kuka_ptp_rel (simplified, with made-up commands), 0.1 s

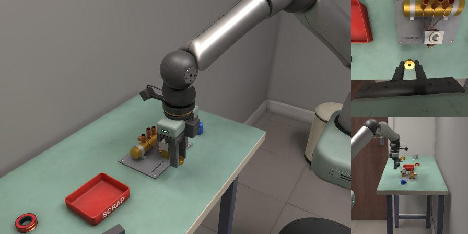R joints -36 46 35 76 -27 67 -111, 382 514 65, 0 0 -100, 7 -100 0, 27. Torso joints 449. Camera 38 1046 560, 47 -71 -52, -83 -55 0

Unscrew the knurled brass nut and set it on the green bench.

PTP_REL {A1 -0.46, A2 0.85, A3 -0.56, A4 0.54, A5 -0.32, A6 -1.40, A7 1.38}
GRIP(0.0)
